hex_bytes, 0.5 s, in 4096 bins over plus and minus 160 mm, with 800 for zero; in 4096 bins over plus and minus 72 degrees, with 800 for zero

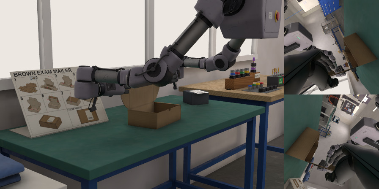R 100 249 1942, -82 17 -54, 51 -17 -84, 28, tips 15 27 124, 22 69 125, 5 70 125, -13 68 122, -33 69 110. L -99 249 1634, 15 17 97, -98 17 12, 28, tips 15 -25 125, 22 -68 125, 5 -69 125, -13 -69 122, -33 -70 110. Base. Camera 1221, 0 16 99, 100 0 0

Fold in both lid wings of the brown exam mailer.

7D88769397F28037FFC0F7FF8058077FD7D98008007ED8008017E480080B7E58007D678293B7F37FE7FDC158017F88047FB815800800817807801819800808814800800800800
